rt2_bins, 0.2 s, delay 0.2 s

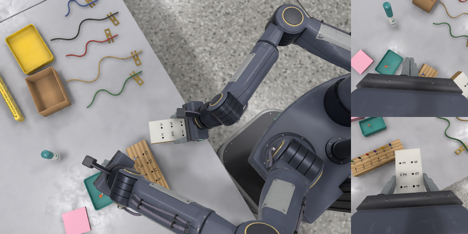R 354 363 76, 31 49 -82, 85 -53 1, 69. L 398 595 116, 51 14 -85, 26 -97 0, 0. Camera 207 480 999, 19 -15 -97, -64 -77 -1

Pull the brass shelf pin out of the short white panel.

0 121 130 126 129 127 100 125 127 144 110 127 128 130 255
